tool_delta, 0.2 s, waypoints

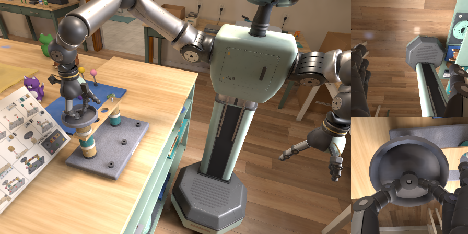R -317 510 627, 1 100 0, 27 -1 96, 21, tips 0 -20 144, 23 81 144, 0 18 146, -23 84 143. L 456 520 438, 0 100 0, -94 0 33, 126, tips 0 76 145, 23 -74 147, 0 -74 147, -23 -74 147. Base. Camera 1611, 4 63 78, 100 -7 0

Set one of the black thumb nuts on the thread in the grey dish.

R504500500500501554485t500509497i500500500m500485494r500504497 L500501500500500500500 B500500500
